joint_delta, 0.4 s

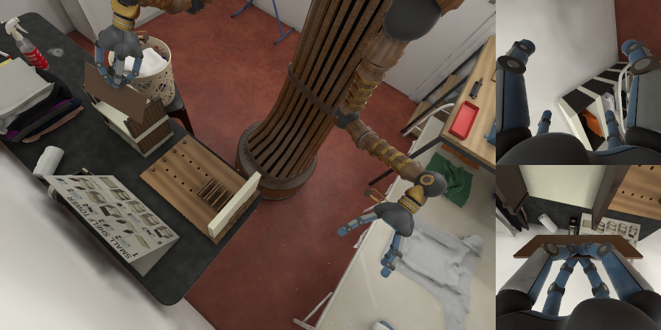R joints 54 48 -65 114 42 -94 -36, 757 -264 1136, 51 14 -85, 26 92 30, 6, tips 0 -13 178, 12 -1 178, -1 13 178, -13 1 178. L joints 26 -8 50 123 54 -86 -21, 380 663 1000, 81 14 -57, -40 -59 -71, 195, tips 0 110 179, 110 0 179, 0 -110 179, -110 0 179. Torso joints 478. Base. Camera 823 462 1803, -34 -29 -90, -80 60 10

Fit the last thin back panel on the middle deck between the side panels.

R551467532464497552489494t500511494i485504491m504485491r516495490 L500500500500499501500500m500500500
